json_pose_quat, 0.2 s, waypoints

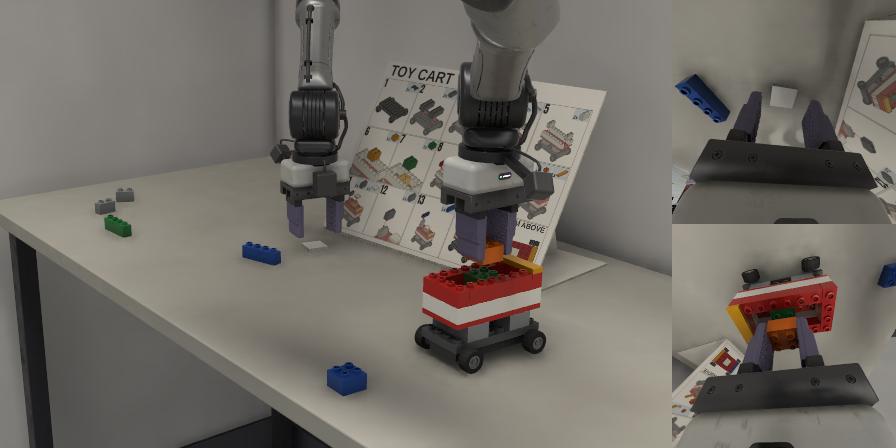R 331 -43 133, 0 0 -100, -69 -72 0, 31. L 47 282 39, 0 1 -100, 80 60 0, 52. Base. Camera 404 -1137 488, -21 93 -29, 97 22 0
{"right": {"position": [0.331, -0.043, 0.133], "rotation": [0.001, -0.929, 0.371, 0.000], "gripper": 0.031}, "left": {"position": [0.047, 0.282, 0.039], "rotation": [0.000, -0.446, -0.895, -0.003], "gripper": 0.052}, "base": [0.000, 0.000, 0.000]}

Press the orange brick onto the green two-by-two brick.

{"right": {"position": [0.331, -0.043, 0.121], "gripper": 0.000}, "left": {"position": [0.047, 0.282, 0.029], "gripper": 0.051}}
